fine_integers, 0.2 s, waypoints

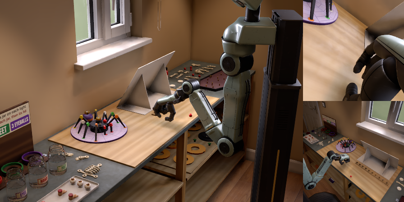R 412 -226 39, 11 -7 -99, 83 -54 12, 13, tips 22 34 129, 24 79 131, 8 52 90, -14 48 80. Base. Camera 281 1857 979, 9 -92 -37, -100 -10 1
41214,-22610,3904,26659,14414,921,1279,2211,3385,12862,2354,7900,13059,814,5248,8969,-1384,4829,7979,0,0,0

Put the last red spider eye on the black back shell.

38064,-25710,3792,26732,14608,739,1280,2271,3365,12926,2351,7890,13062,814,5249,8981,-1386,4828,7990,2,0,0
